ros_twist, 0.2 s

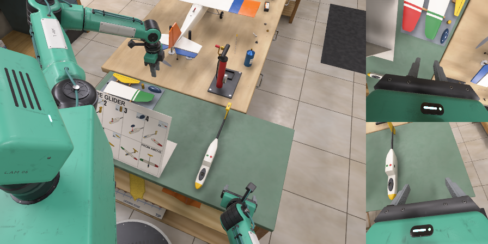R 555 95 114, 39 58 -71, 83 -56 0, 96. L 319 683 239, 0 -1 -100, 45 90 -1, 36. Base. Camera 275 -209 1065, 11 57 -81, 98 -19 0

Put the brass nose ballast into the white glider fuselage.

right_twist: {linear: {x: -0.222, y: 0.163, z: -0.022}, angular: {x: 0.00, y: 0.00, z: 0.00}}
right_gripper: {position: 0.080}
left_twist: {linear: {x: -0.104, y: 0.193, z: -0.179}, angular: {x: 0.01, y: 0.03, z: -0.27}}
left_gripper: {position: 0.036}
cmd_vel: {linear: {x: 0.000, y: 0.000}, angular: {z: 0.00}}
